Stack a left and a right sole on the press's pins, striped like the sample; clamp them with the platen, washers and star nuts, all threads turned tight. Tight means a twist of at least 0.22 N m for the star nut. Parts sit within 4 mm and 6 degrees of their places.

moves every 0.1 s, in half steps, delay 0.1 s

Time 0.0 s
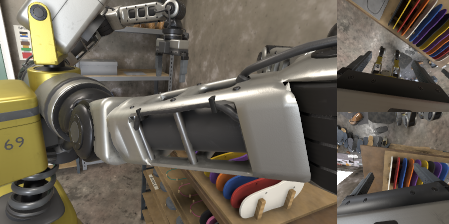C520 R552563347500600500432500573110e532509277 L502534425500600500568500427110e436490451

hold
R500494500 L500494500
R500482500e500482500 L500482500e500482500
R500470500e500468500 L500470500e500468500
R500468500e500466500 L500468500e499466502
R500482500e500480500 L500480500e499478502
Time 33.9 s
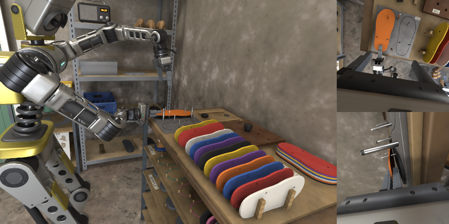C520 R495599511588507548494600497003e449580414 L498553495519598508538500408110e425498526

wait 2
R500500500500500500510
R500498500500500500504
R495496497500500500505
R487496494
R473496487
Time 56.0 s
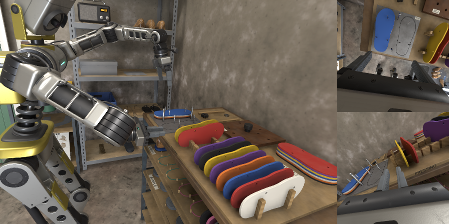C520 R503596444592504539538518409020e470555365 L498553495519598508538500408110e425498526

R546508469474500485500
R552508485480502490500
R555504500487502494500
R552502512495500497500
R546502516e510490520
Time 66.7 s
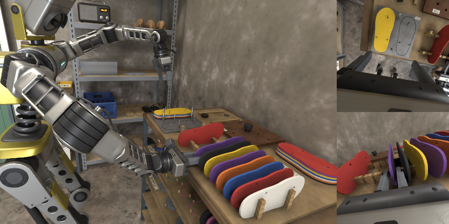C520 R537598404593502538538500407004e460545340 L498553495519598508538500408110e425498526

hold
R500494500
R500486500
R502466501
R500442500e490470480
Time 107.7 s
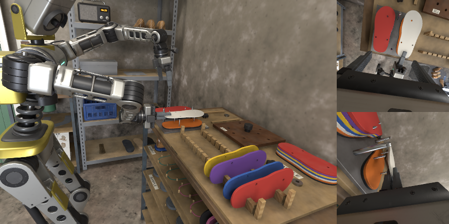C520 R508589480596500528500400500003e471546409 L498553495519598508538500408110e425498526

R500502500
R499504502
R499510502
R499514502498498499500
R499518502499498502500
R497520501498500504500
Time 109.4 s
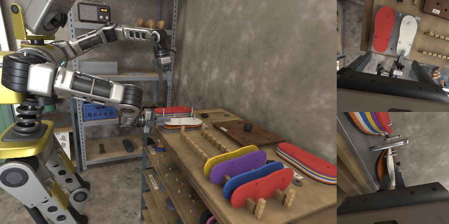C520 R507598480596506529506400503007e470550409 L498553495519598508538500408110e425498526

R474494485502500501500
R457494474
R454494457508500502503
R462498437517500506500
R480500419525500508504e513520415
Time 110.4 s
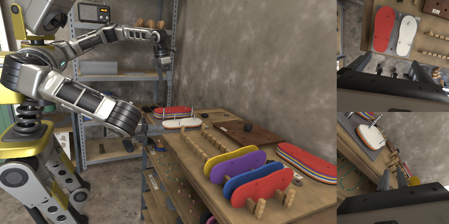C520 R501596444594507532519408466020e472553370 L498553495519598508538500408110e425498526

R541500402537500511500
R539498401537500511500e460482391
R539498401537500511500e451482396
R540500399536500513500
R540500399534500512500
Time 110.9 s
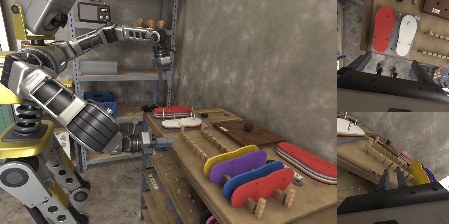C520 R511596420594506534527425440020e464549347 L498553495519598508538500408110e425499526

R539498401535500510500
R539498401537500511500
R539500401536500513500
R539498401536500513500
R539498401537500511500e466480470
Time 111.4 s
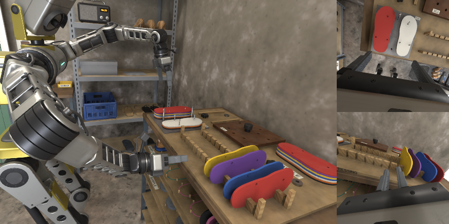C520 R523595391593506537535455418020e447541327 L498553495519598508538500408110e425498526

R541500402537500511500e475482479
R543500403539500512500
R548504410538502514500
R558510422536502513500
R566510443529500510500
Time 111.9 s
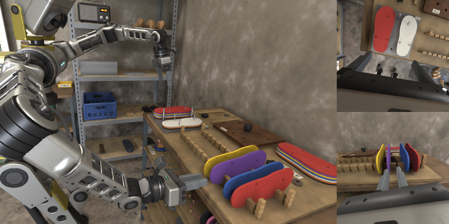C520 R536597366593503538538489408020e444539324 L498553495519598508538500408110e425499526

R570508470522500506500
R567506495513500504500
R558504513
R544502515502502501500
R528500511
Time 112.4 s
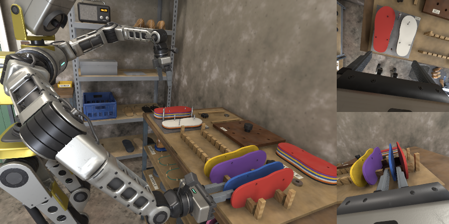C520 R552598364592502539539500408020e453544332 L498553495519598508538500408110e425498526

R515500505e514500513
hold
hold
hold
R500500500500500500480
hold
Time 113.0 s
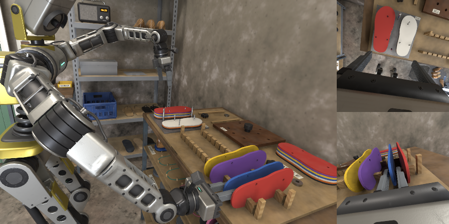C520 R554598365592502538538500408020e455544334 L498553495519598508538500408110e425498526

hold
hold
R500496500
R500486500
R500464500
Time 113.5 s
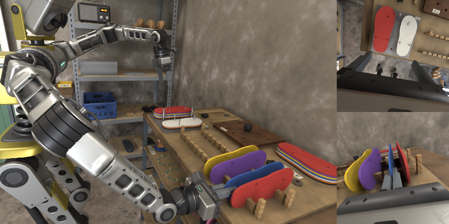C520 R554597365592503538538500408003e454543333 L498553495519598508538500408110e425498526

R500438500
R499418502
R497404505496500498500
R491408518491500496500
R483422539481500493500
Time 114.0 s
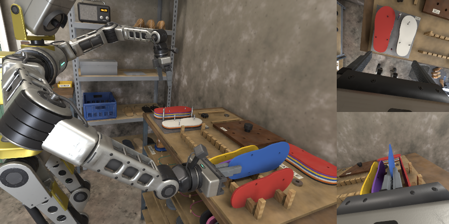C520 R553576367593503538538497407003e446535325 L498553495519598508538500408110e425498526

R476446562476500490500
R468472583470500488500e503488499
R462492595466502488500e519490511
R461500599464502487500
R461504599466502488500
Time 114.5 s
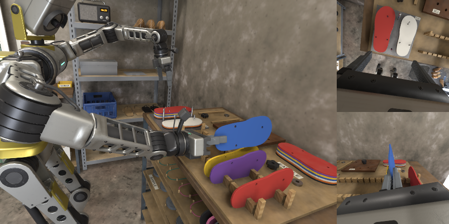C520 R544568388593503536535468412003e447532325 L498553495519598508538500408110e425498526

R461504599466500488500
R460504601466500488500e551496545
R460502601466500488500e556492554
R461500601466502488500
R460500601466502488500
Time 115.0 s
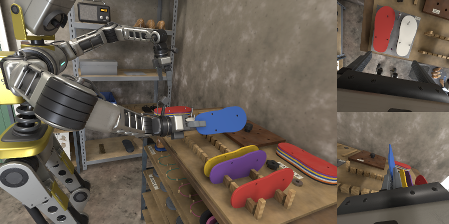C520 R534569415594504534529439426003e460531338 L498553495519598508538500408110e425498526

R460502601466500488500
R461502599467500486500e554498591
R460500601467502486500
R460500601466502488500
R461504599466502488500
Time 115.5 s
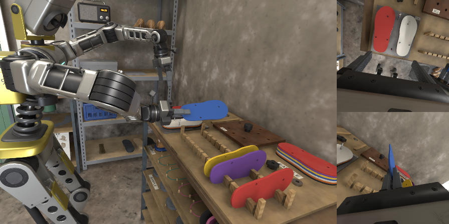C520 R523569442595503531519416449003e474531363 L498553495519598508538500408110e425498526

R461510597466500488500
R461520597468500489500
R462530595468502489500e505518618
R465538590468502489500
R466546583466500488500
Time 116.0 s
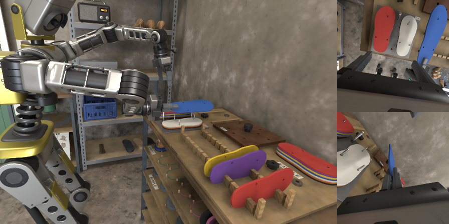C520 R513575468596502529508403478003e477536393 L498553495519598508538500408110e425498526

R471554568470500490500
R479558548474500489500
R488552530479500492500
R493536514488500497500
R497518505
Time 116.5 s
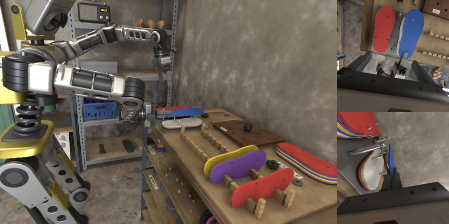C520 R508589480596500528500400499003e472544409 L498553495519598508538500408110e425498526

hold
R500500500500500500500
R500500500
hold
R500502500
R500504500
R500508500498500499500
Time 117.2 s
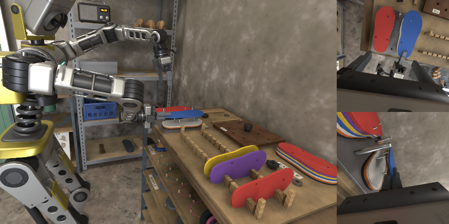C520 R508590480596500528500400500003e471545410 L498553495519598508538500408110e425498526

R499512502
R497516501499498502500
R497518501498498504500
R500518500497500505500
R500516500497500505500
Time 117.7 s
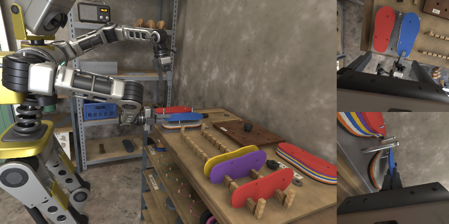C520 R507594480596502529502400502003e471547410 L498553495519598508538500408110e425498526

R500514500497500505500
R500510500497500505500
R500506500
hold
hold
hold
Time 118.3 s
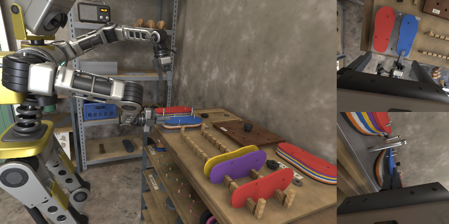C520 R507596480595507529506400503003e471548410 L498553495519598508538500408110e425498526

R500498500500500500510
R500498500500500500504
R496498498
R487498494
R473496487502500501500
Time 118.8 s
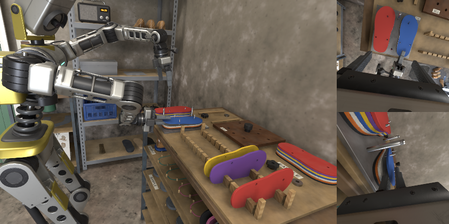C520 R506596479595507529506400503013e471547410 L498553495519598508538500408110e425498526

R458494477502500501510
R454494462508500502503
R462496446518500504500
R478500431525502508500
R491502422530502510504e511522414
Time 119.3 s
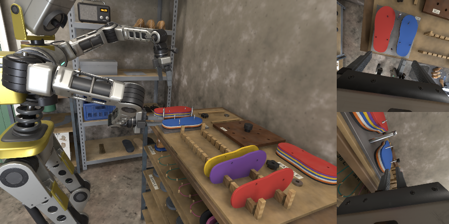C520 R496595468595507530510401491016e473548401 L498553495519598508538500408110e425498526

R505502418534500512500e504534386
R518500418537500511500e495534375
R525500421537500511500e487520385
R529500423537500511500
R530500421537500511500
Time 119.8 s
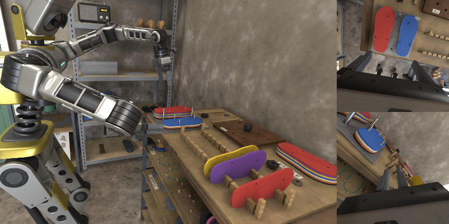C520 R501595446594508532521411460020e472553371 L498553495519598508538500408110e425498526

R531502419537500511500
R532502420535500510500
R532502422535500510500
R532500422537500511500e469476427
R530500421537500511500e466474432
